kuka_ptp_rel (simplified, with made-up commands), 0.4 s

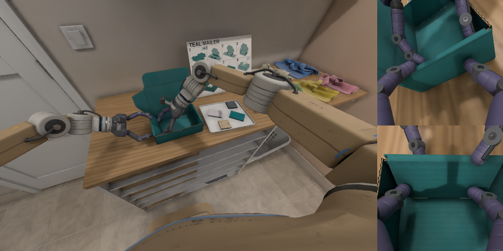R joints 82 10 -78 51 -66 19 129, 494 -7 43, -3 67 -74, 100 4 -1, 76, tips 0 -48 146, 0 44 147. L joints 74 31 -87 75 -31 28 115, 497 42 56, 10 -88 -46, -88 14 -46, 62, tips 0 39 146, 0 -40 146. Torso joints 465. Base. Camera 100 -22 481, 63 -18 -76, -28 -96 0

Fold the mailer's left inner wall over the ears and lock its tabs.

R: PTP_REL {A1 0.73, A2 -0.87, A3 -1.36, A4 -2.77, A5 -0.12, A6 2.50, A7 -2.27}
R: GRIP(77.0)
R: SET_thumb({thumb_x 0.0, thumb_y 1.1, thumb_z -0.6})
L: PTP_REL {A1 0.36, A2 0.26, A3 0.75, A4 1.47, A5 -0.58, A6 -1.68, A7 1.68}
L: GRIP(47.5)
